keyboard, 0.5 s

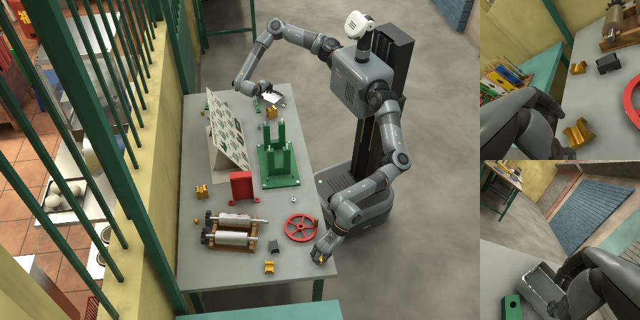R 0 1482 1882, 18 95 27, 48 -32 82, 26, tips 17 25 123, 25 68 125, 6 68 125, -14 68 121. L 192 1487 861, -1 100 0, 79 1 61, 48, tips 17 -14 123, 27 -79 124, 6 -79 124, -13 -40 67. Base. Camera 1547, -7 73 68, 100 9 0

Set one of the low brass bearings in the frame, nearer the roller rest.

R> f9 x1
